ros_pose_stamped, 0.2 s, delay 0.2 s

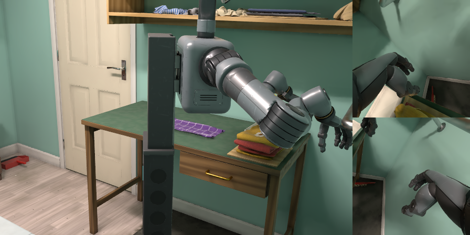R 495 -154 197, 9 3 -100, 94 33 10, 59, tips 17 9 124, 27 84 125, 6 85 125, -16 84 121. L 507 129 195, 14 2 -99, -99 -8 -14, 44, tips 17 -17 123, 26 -77 125, 6 -77 125, -15 -78 121. Base. Camera -169 -1260 637, 9 95 -29, 100 -9 3
right_pose: {position: {x: 0.4949, y: -0.1537, z: 0.1972}, orientation: {x: 0.578, y: 0.815, z: 0.038, w: 0.030}}
right_gripper: {position: 0.0588}
right_thumb: {thumb_x: 0.0168, thumb_y: 0.0092, thumb_z: 0.1236}
right_index: {index_x: 0.0270, index_y: 0.0842, index_z: 0.1250}
right_middle: {middle_x: 0.0056, middle_y: 0.0847, middle_z: 0.1246}
right_ring: {ring_x: -0.0160, ring_y: 0.0845, ring_z: 0.1210}
left_pose: {position: {x: 0.5069, y: 0.1293, z: 0.1953}, orientation: {x: -0.733, y: 0.676, z: -0.047, w: 0.054}}
left_gripper: {position: 0.0439}
left_thumb: {thumb_x: 0.0172, thumb_y: -0.0165, thumb_z: 0.1235}
left_index: {index_x: 0.0263, index_y: -0.0770, index_z: 0.1249}
left_middle: {middle_x: 0.0056, middle_y: -0.0769, middle_z: 0.1251}
left_ring: {ring_x: -0.0153, ring_y: -0.0777, ring_z: 0.1211}
base: {forward: 0.0000, left: 0.0000, turn_left: 0.000}

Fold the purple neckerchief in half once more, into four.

right_pose: {position: {x: 0.4948, y: -0.1538, z: 0.1972}, orientation: {x: 0.578, y: 0.815, z: 0.038, w: 0.030}}
right_gripper: {position: 0.0591}
right_thumb: {thumb_x: 0.0169, thumb_y: 0.0091, thumb_z: 0.1236}
right_index: {index_x: 0.0265, index_y: 0.0844, index_z: 0.1250}
right_middle: {middle_x: 0.0056, middle_y: 0.0849, middle_z: 0.1247}
right_ring: {ring_x: -0.0155, ring_y: 0.0847, ring_z: 0.1210}
left_pose: {position: {x: 0.5065, y: 0.1289, z: 0.1955}, orientation: {x: -0.733, y: 0.676, z: -0.047, w: 0.054}}
left_gripper: {position: 0.0437}
left_thumb: {thumb_x: 0.0172, thumb_y: -0.0163, thumb_z: 0.1235}
left_index: {index_x: 0.0262, index_y: -0.0771, index_z: 0.1249}
left_middle: {middle_x: 0.0056, middle_y: -0.0770, middle_z: 0.1251}
left_ring: {ring_x: -0.0153, ring_y: -0.0779, ring_z: 0.1212}
base: {forward: 0.0000, left: 0.0000, turn_left: 0.051}
